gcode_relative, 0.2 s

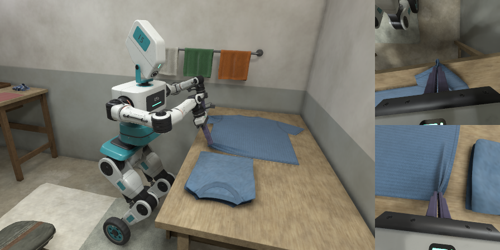R 488 18 836, 40 8 -91, 18 -98 0, 4. L 300 437 840, 23 4 -97, -18 98 0, 4. Base. Camera 844 -1149 1432, -37 85 -38, 91 41 3

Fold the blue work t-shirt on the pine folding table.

T1 G91 G1 X-24.3 Y-4.8 Z3.6 A-0.5 B1.2 C0.0 S5.9
T2 G91 G1 X-23.1 Y-4.2 Z6.0 A-1.2 B4.8 C0.0 S2.7
